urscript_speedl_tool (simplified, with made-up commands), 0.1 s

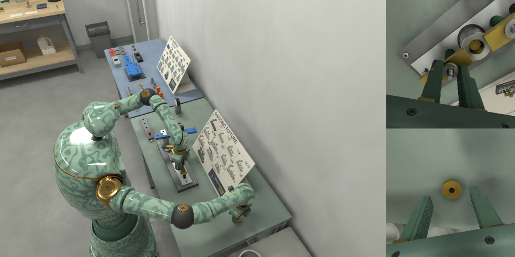R 200 1205 585, -1 100 0, 73 1 68, 52. L -80 1146 849, 0 100 -1, 45 1 89, 20. Base. Camera 1252, -1 71 70, 100 2 0

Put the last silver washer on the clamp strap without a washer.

right: speedl(in_tool([0.000, 0.000, 0.000, 0.00, 0.00, 0.00]), a=5)
right: rq_move(135)
left: speedl(in_tool([0.000, 0.000, 0.000, 0.00, 0.00, 0.00]), a=5)
left: rq_move(173)
set_base([0.000, 0.000, 0.00])
